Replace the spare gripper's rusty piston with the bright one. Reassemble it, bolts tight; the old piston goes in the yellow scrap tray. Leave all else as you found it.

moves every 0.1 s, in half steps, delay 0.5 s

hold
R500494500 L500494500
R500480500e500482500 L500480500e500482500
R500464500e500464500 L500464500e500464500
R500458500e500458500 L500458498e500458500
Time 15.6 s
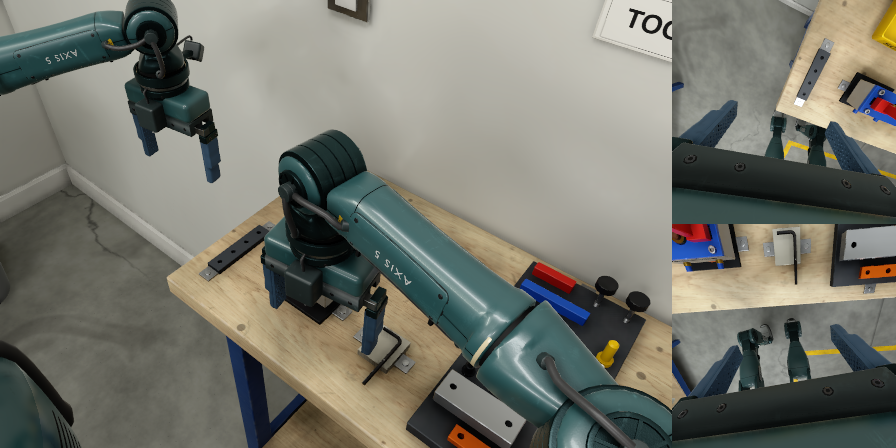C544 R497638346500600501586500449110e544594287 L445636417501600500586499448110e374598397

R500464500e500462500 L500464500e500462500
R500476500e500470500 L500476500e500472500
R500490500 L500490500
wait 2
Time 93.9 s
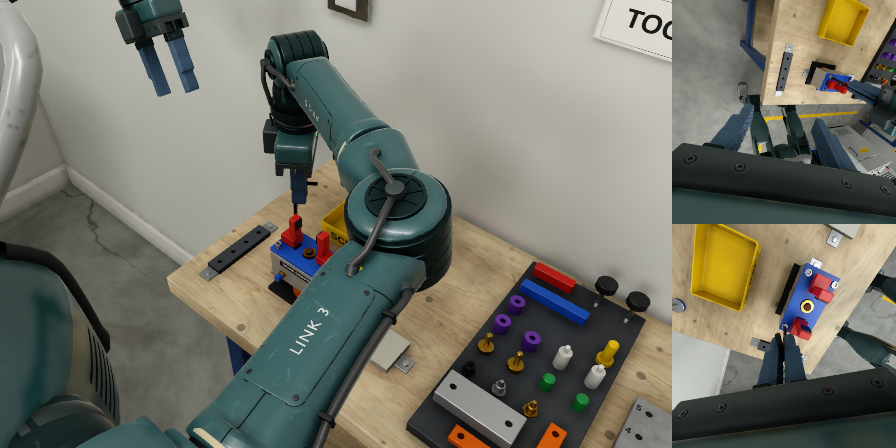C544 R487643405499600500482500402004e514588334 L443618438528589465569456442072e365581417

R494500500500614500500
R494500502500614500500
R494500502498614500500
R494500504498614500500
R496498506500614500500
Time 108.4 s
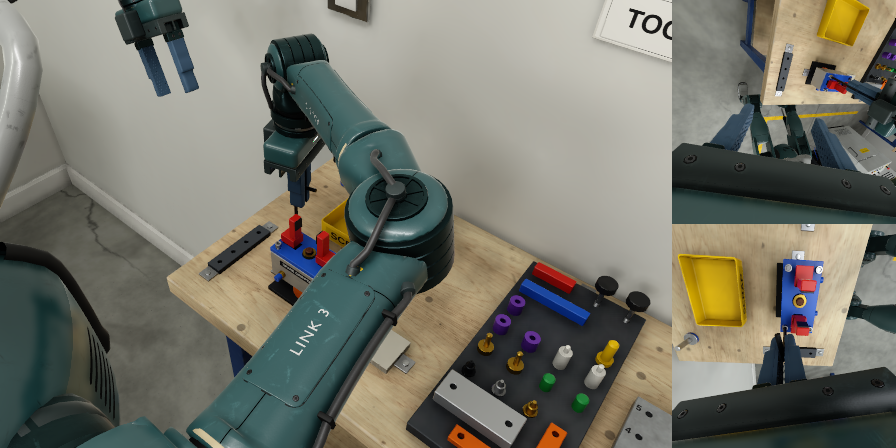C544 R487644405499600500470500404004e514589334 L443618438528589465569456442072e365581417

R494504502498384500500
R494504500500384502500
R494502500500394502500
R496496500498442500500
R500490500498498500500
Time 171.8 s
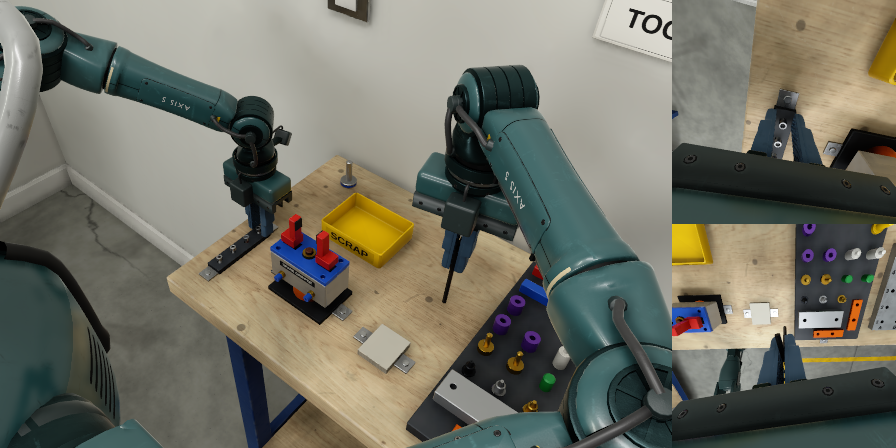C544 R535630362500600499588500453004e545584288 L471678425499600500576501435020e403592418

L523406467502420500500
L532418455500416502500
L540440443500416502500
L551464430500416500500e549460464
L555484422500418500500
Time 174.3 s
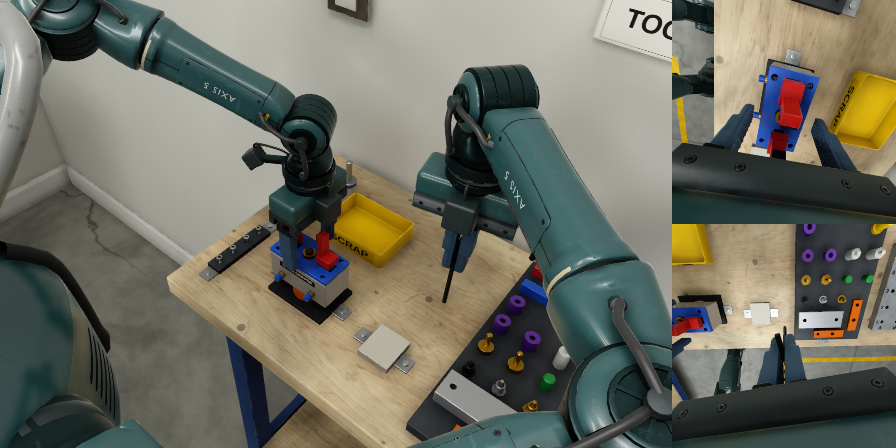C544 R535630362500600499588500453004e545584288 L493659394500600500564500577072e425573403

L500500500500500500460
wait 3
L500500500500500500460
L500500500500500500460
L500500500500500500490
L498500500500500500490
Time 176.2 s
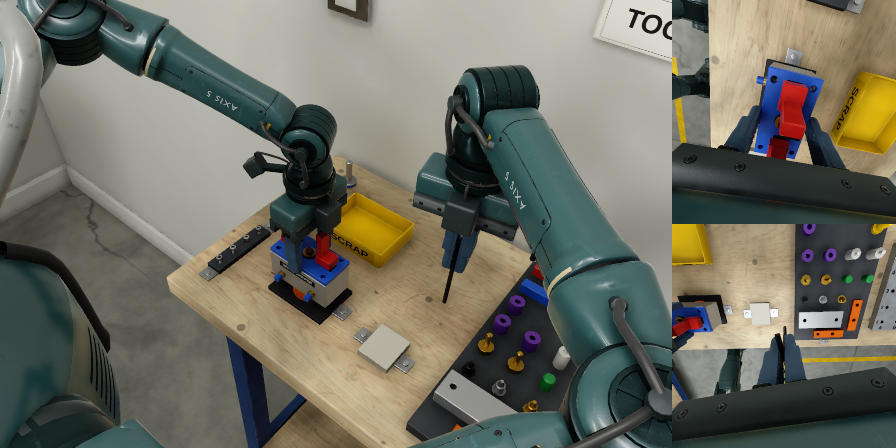C544 R535630362500600499588500453004e545584288 L493661393500600500564500577055e426575403

L480458487
L461476475
L447490464
L441498460
L451502466e474476499
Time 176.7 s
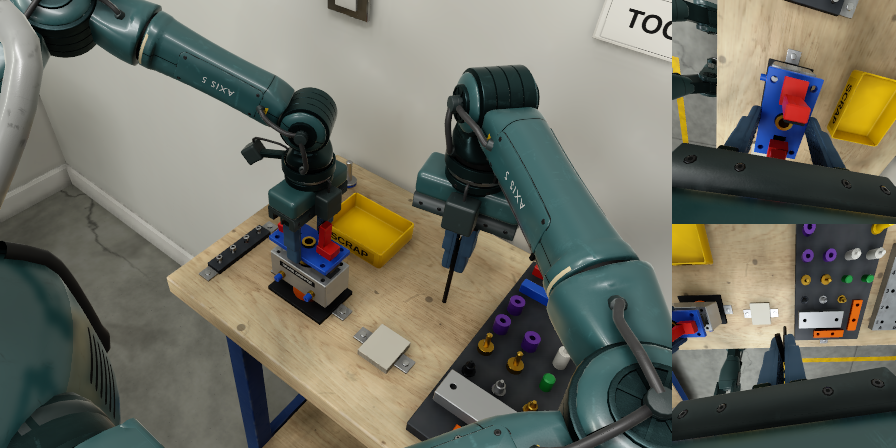C544 R535630362500600499588500453004e545584288 L493655393500600500564500577055e424571403

L469500479
L486496489
hold
L500498500
hold
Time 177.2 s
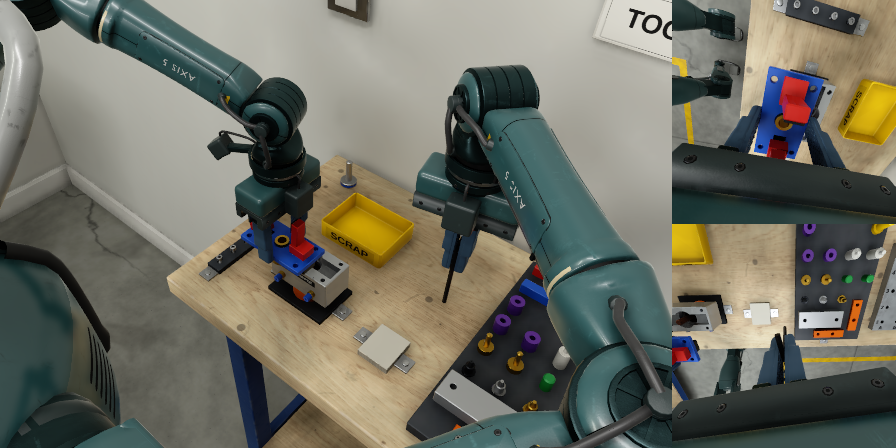C544 R535630362500600499588500453004e545584288 L482649386500600500564500577055e415564404

hold
hold
L486500501
L470504507
L450518512502500500500
L441536514502500502500
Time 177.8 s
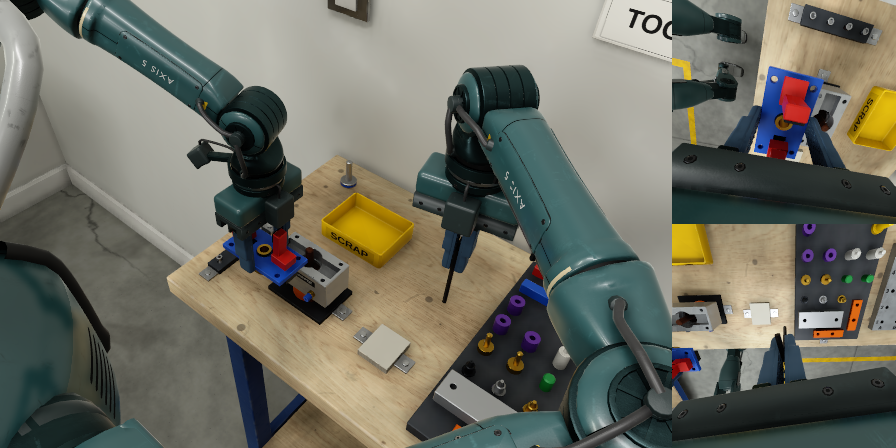C544 R535630362500600499588500453004e545584288 L478649383500600500564500577055e413562404

L458558508e489528520
L480572503e507550524
L494572500e513564527
L498562500e513558521
L500544500
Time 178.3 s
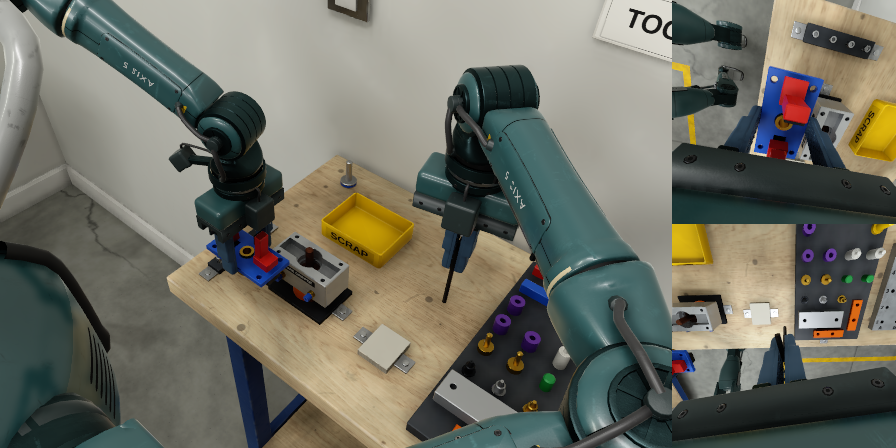C544 R535630362500600499588500453004e545584288 L470653385500600501564499577055e409562406

L500528498
L500518498
L500518500502500500517e502520506
L500512500
hold
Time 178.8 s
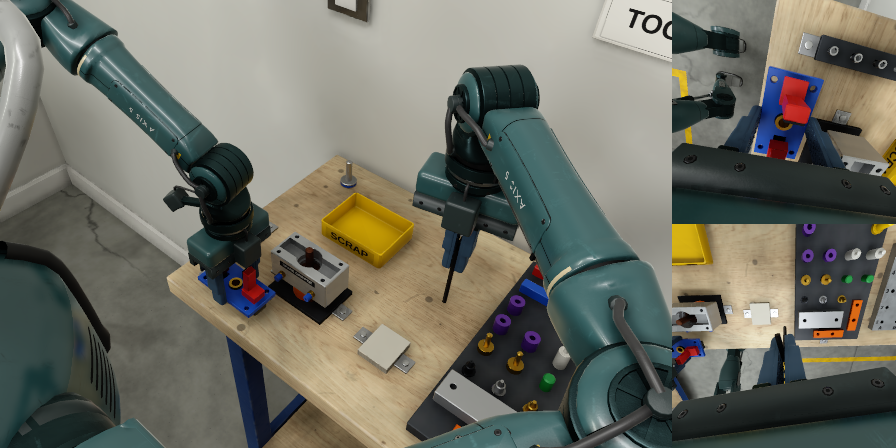C544 R535630362500600499588500453004e545584288 L466672386499600501564500577055e409574412

L500500500
hold
hold
hold
L500486500
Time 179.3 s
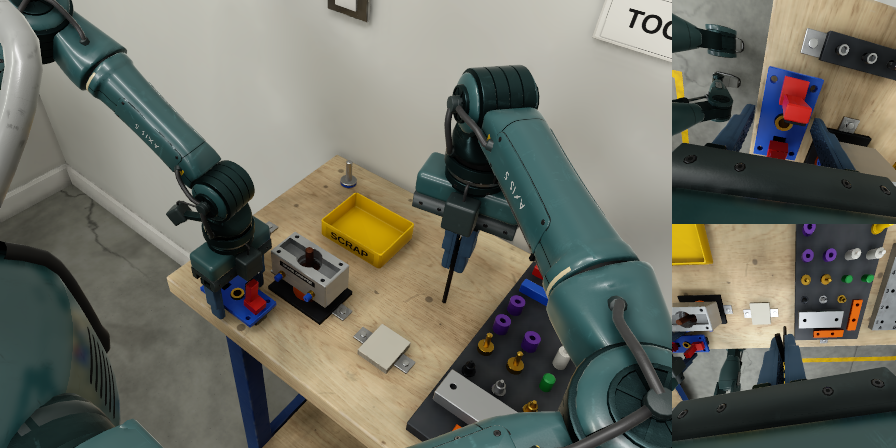C544 R535630362500600499588500453004e545584288 L466677386499600502564499577072e411580413

L500468500
L500442500
L500420500500502500500
L506418500500512502500
L514430503502528504460
L524446507508552506460e515476485
L532458509512574508460e529482481
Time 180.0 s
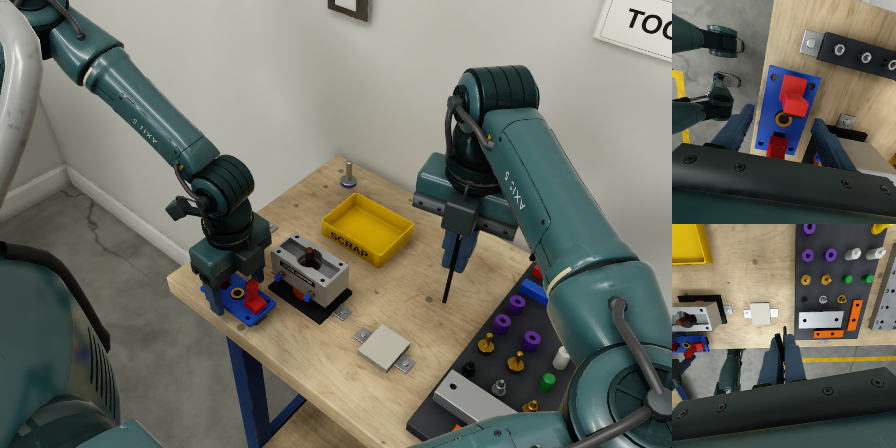C544 R535630362500600499588500453004e545584288 L466673386499600502564499577072e410578413

L538464509514582509500e531490483
L542468510514584507500e527492485
L546476512516584503500e523494487
L550484510516584499500e518500491
L552492510516584497500e512504496
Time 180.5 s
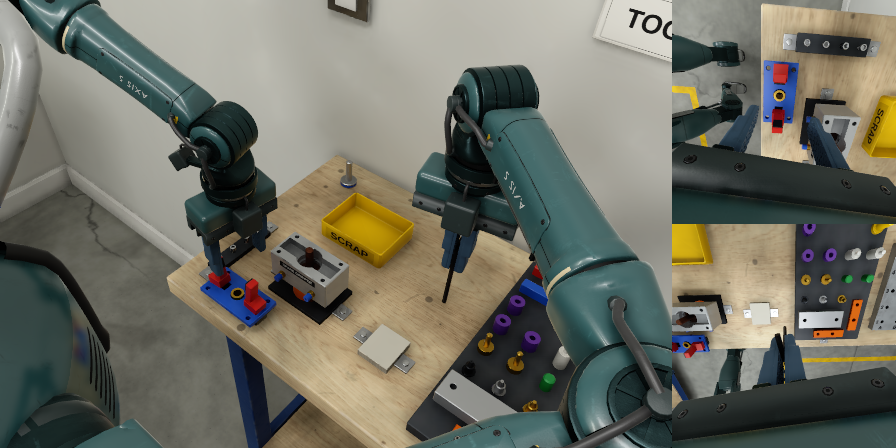C544 R535630362500600499588500453004e545584288 L469654387498600505580499560057e407569411

L554498508514582495500e510508500
L546500506510566494500
L532502503508548496500
L516500503504526498500
hold
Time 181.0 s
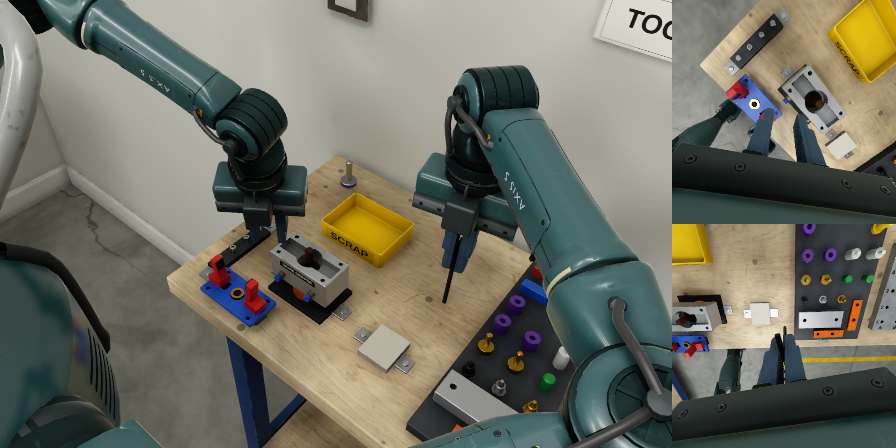C544 R535630362500600499588500453004e545584288 L481646390504598521599500485026e414567407

L500500500
hold
hold
hold
L502512502
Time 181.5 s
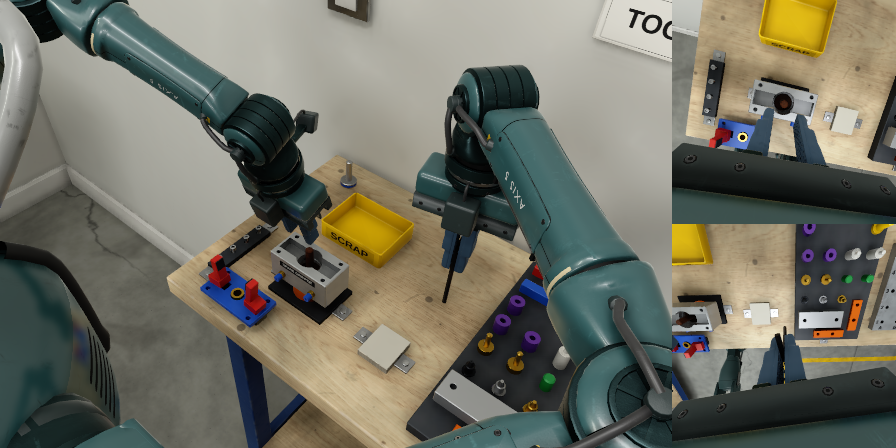C544 R535630362500600499588500453004e545584288 L491646391519595524577500436026e415570407

L504526504
L506542508
L506550510
L506548508
L508536506500500498500
L506528506
L504522506
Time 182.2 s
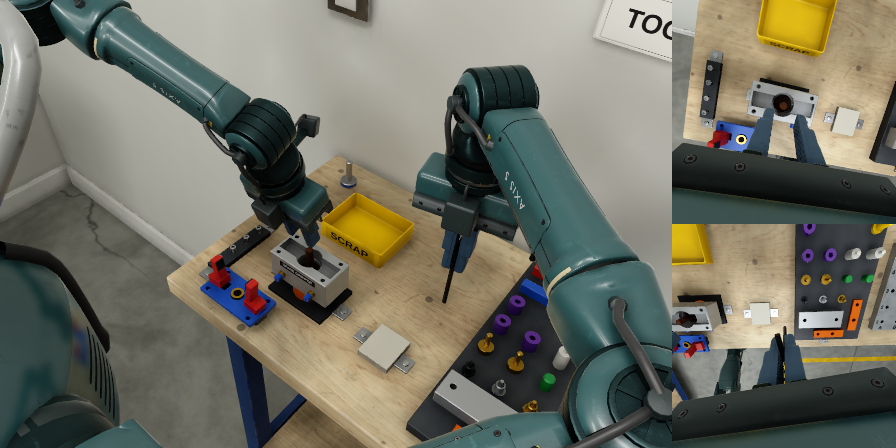C544 R535630362500600499588500453004e545584288 L492648391519595523577500436026e416571408

L502512502
hold
L500500500
L500500500500502500474
hold
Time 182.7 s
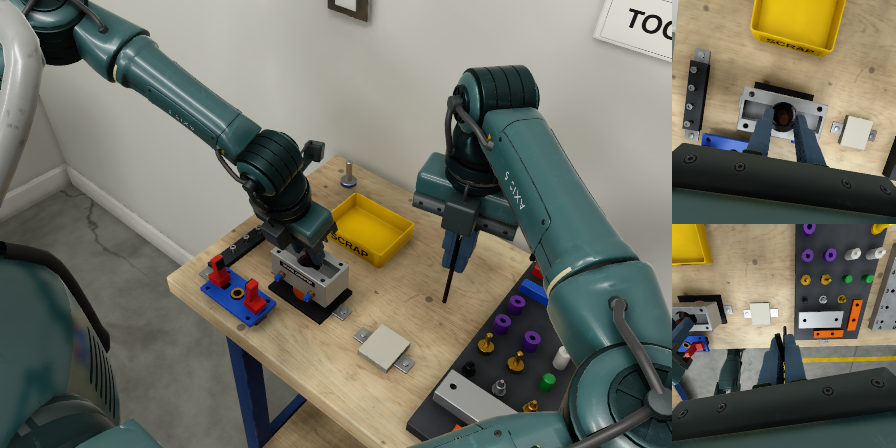C544 R535630362500600499588500453004e545584288 L493659393520595524577500436026e419578409

hold
hold
hold
hold
hold
